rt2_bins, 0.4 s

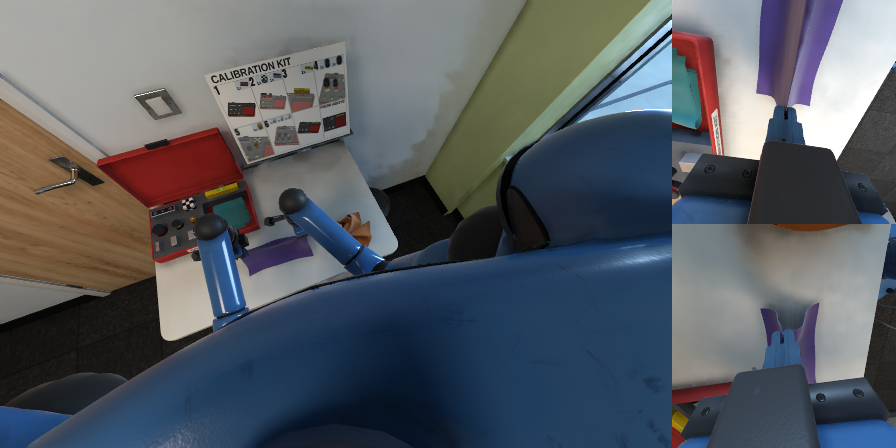R 413 -29 99, 1 0 -100, -100 2 -1, 2. L 418 186 99, 0 0 -100, -100 2 0, 3. Base. Head -22 66. Camera 85 -22 864, 38 -15 -91, -37 -93 0

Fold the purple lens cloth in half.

0 149 128 149 129 129 128 244 149 129 149 128 128 128 242 128 128 128 128 128
